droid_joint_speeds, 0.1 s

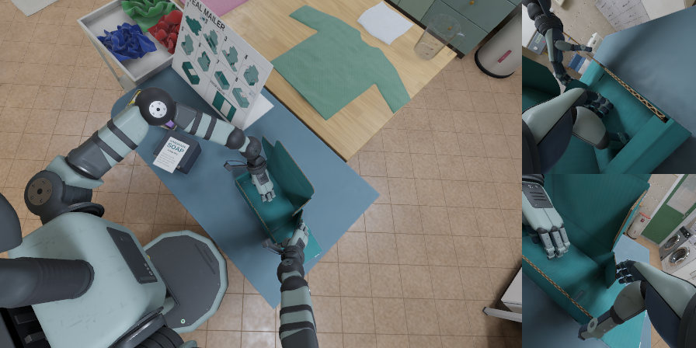R joints 132 35 14 120 2 13 -18, 482 -174 918, -8 38 -92, 100 3 -7, 81, tips 13 -16 100, 17 107 92, 3 95 103, -11 93 100. L joints 104 12 42 78 7 -34 -98, 512 1 875, 1 0 -100, 12 99 0, 48, tips 12 -9 104, 18 -68 105, 3 -69 105, -11 -70 102. Torso joints 745. Base. Camera 310 -179 1814, 25 23 -94, 79 -61 6

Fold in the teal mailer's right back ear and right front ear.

[-0.14, 0.04, -0.02, 0.15, -0.15, 0.52, -0.25, 0.00, 0.000, -0.053, -0.036, -0.009, -0.025, 0.015, 0.000, 0.000, 0.000, 0.000, 0.000, 0.000, 0.00, 0.00, 0.00, 0.00, 0.00, 0.00, 0.00, 0.35, 0.000, 0.000, 0.000, 0.000, 0.000, 0.000, 0.000, -0.010, -0.006, 0.000, 0.000, 0.000, 0.000, 0.000, 0.000, 0.00]
